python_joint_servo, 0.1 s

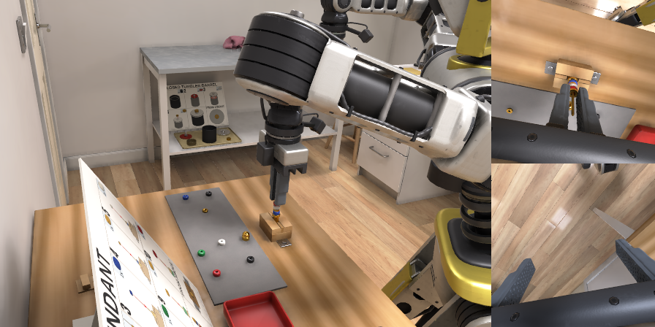R joints 1 107 14 124 113 -93 37, 308 -348 207, 0 0 -100, 0 100 0, 110. L joints 113 22 -116 117 102 -67 125, 346 55 84, 1 1 -100, -61 79 0, 11. Torso joints 408. Base. Camera 230 778 506, 22 -87 -44, -96 -26 4
right.servo_j([0.025, 1.865, 0.247, 2.169, 1.968, -1.620, 0.642])
right.gripper.move(0.110)
left.servo_j([1.974, 0.385, -2.020, 2.041, 1.788, -1.166, 2.183])
left.gripper.move(0.011)
torso.move(0.408)
base.move(0.000, 0.000, 0.000)

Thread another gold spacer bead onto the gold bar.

left.gripper.move(0.023)
